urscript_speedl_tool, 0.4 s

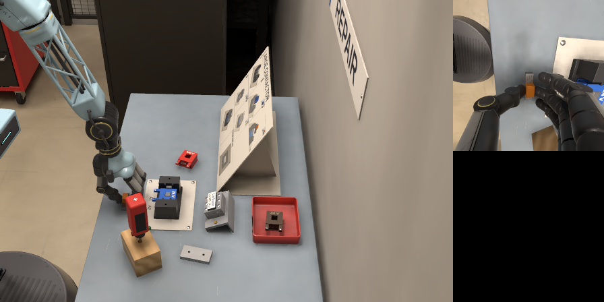R -284 1153 1119, 9 100 0, 100 -9 -1, 11, tips 0 -16 175, 30 27 178, 0 18 176, -30 27 178. Base. Camera 1186, 1 66 75, 100 -1 0

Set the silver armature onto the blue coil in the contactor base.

speedl(in_tool([0.000, 0.010, -0.106, 0.00, 0.00, 0.00]), a=5)
rq_move(255)
set_thumb([0.000, 0.000, 0.000])
set_index([0.000, 0.000, 0.000])
set_middle([0.000, 0.000, 0.000])
set_ring([0.000, 0.000, 0.000])
set_base([0.000, 0.000, 0.000])
